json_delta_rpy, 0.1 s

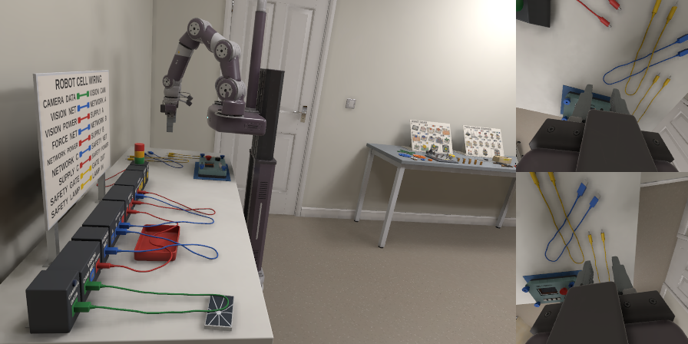R 336 -252 1007, 1 0 -100, 5 -100 0, 37. L 331 11 1004, 0 0 -100, 9 -100 0, 35. Base. Camera 194 1642 1322, -19 -94 -29, -98 16 12

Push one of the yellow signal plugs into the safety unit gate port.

{"right": {"position": {"x": -0.2, "y": 0.4, "z": 0.2}}, "left": {"position": {"x": -0.2, "y": 0.4, "z": 0.1}}, "base": {"forward": 1.5, "left": -9.8, "turn_left": -0.3}}
